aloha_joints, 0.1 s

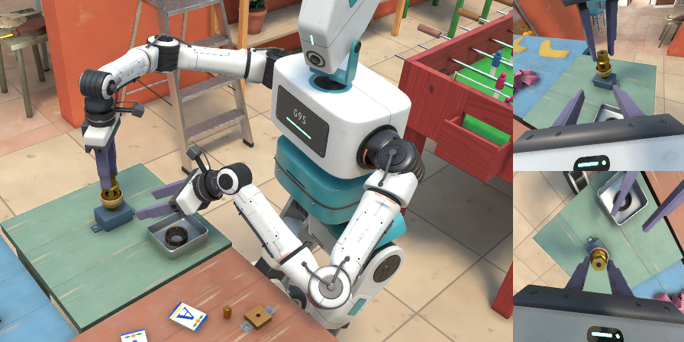R joints 98 31 -85 71 -86 101 78, 557 -202 143, 0 0 -100, 59 81 0, 43. L joints 54 21 -57 115 -138 67 24, 501 -88 121, 50 -65 -57, -79 -61 0, 70. Torso joints 297. Base. Camera 888 910 1051, -45 -65 -61, -85 53 6
[0.937, 0.368, -0.992, 2.008, -2.413, 1.176, 0.415, 0.55, 1.711, 0.532, -1.477, 1.244, -1.507, 1.770, 1.358, 0.33, 0.297, 0.000, 0.000, 0.000]

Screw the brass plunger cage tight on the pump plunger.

[0.937, 0.368, -0.992, 2.008, -2.413, 1.176, 0.415, 0.55, 1.704, 0.532, -1.465, 1.246, -1.517, 1.775, 0.845, 0.33, 0.297, 0.000, 0.000, 0.000]
